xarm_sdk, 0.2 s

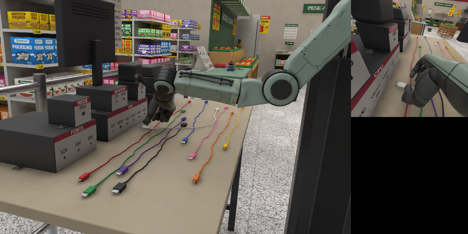R -7 -688 30, -9 -46 -88, -99 15 2, 13, tips 22 34 129, 23 79 130, 8 53 89, -13 48 80. Base. Camera 1003 -298 341, -93 -27 -25, -29 96 4
arm.set_servo_cartesian([-6.6, -687.7, 30.1, 178.9, -28.1, -98.2])
arm.set_gripper_position(94)
arm.move_thumb(22.4, 33.7, 129.0)
arm.move_index(23.2, 78.6, 130.4)
arm.move_middle(8.3, 52.5, 89.3)
arm.move_ring(-13.4, 48.4, 79.7)
base.move(0.0, 0.0, 0.0)

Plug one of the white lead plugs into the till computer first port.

arm.set_servo_cartesian([-7.2, -699.3, 14.8, 178.9, -28.1, -100.7])
arm.set_gripper_position(95)
arm.move_thumb(22.4, 33.9, 129.0)
arm.move_index(23.5, 79.1, 130.6)
arm.move_middle(8.3, 52.6, 89.5)
arm.move_ring(-13.4, 48.4, 79.8)
base.move(0.1, 0.0, 0.0)
